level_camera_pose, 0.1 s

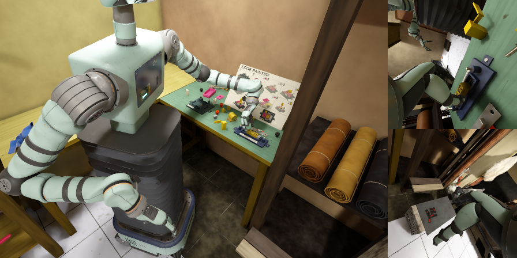R -110 660 308, 0 100 0, 95 0 -30, 81, tips 13 -10 103, 18 89 104, 3 90 105. L 280 672 820, 29 89 -35, 71 5 70, 28, tips 13 -11 104, 13 -66 105, 5 -37 58. Base. Camera 725, 0 64 77, 100 0 0
R473665327500600500595500470081t500500500i500500500m500500500 L570668455529589465571505570028t500500500i500500500m500500500 B500500500

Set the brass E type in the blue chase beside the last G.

L570666456529591469566505575029m500500504
